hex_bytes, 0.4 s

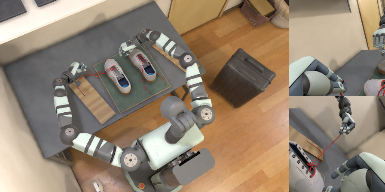R -43 1334 755, -28 95 -12, -92 -31 -26, 9, tips 13 24 105, 13 54 105, 5 37 63, -8 34 56. L -256 1295 638, 58 76 30, 4 34 -94, 0, tips 11 -37 105, 14 -44 106, 5 -37 57, -9 -35 51. Base. Camera 2260, 6 94 35, 100 -6 0

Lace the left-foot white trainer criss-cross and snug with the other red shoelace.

800800800800800800E1A8008008008008008008008008008008008006FDA018A95EF6A0AA9FFF800800800800800800800800800800800800800800800
